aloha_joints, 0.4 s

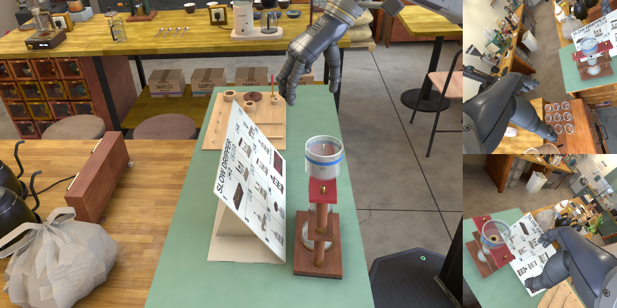R joints -70 86 64 84 -72 -79 -16, 544 33 1247, 1 0 -100, 99 11 1, 78, tips 15 0 124, 23 94 125, 6 92 125, -10 40 66, -22 39 59. L joints 92 94 -42 110 98 -98 22, 362 369 1349, 0 0 -100, -100 0 0, 96, tips 15 12 123, 21 -106 124, 4 -106 125, -13 -107 122, -28 -104 102. Torso joints 736. Base. Camera 827 661 1613, -14 -79 -60, -97 24 -8
[1.606, 1.641, -0.738, 1.917, 1.709, -1.718, 0.378, 1.00, 0.015, 0.012, 0.123, 0.021, -0.106, 0.124, 0.004, -0.106, 0.125, -0.013, -0.107, 0.122, -0.028, -0.104, 0.102, -1.214, 1.497, 1.123, 1.459, -1.248, -1.377, -0.283, 0.81, 0.015, 0.000, 0.124, 0.023, 0.094, 0.125, 0.006, 0.092, 0.125, -0.010, 0.040, 0.066, -0.022, 0.039, 0.059, 0.736, 0.000, 0.000, 0.000]

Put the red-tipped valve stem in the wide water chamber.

[1.606, 1.641, -0.738, 1.917, 1.709, -1.719, 0.378, 1.00, 0.015, 0.012, 0.123, 0.021, -0.106, 0.124, 0.004, -0.106, 0.125, -0.013, -0.107, 0.122, -0.028, -0.104, 0.102, -1.214, 1.497, 1.123, 1.459, -1.249, -1.377, -0.283, 0.74, 0.015, -0.012, 0.122, 0.015, 0.105, 0.123, 0.006, 0.044, 0.075, -0.010, 0.040, 0.066, -0.021, 0.039, 0.059, 0.736, 0.000, 0.000, 0.000]
